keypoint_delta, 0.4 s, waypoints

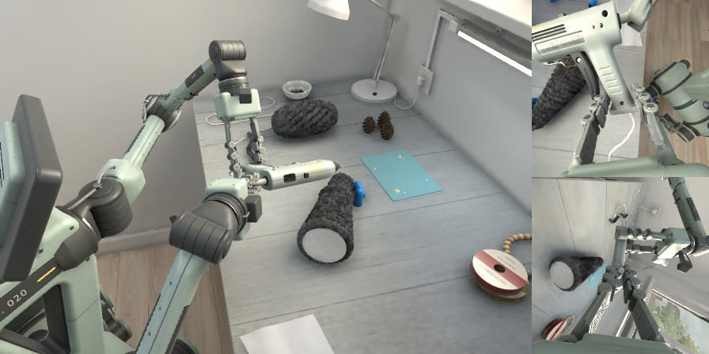R -43 462 541, 21 41 89, -3 -90 43, 9. L -56 513 654, 14 83 -53, -86 -17 -49, 40. Camera 718, -2 64 77, 100 4 0

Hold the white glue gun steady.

R505501503501492503502508495 L498499499533505517465491476
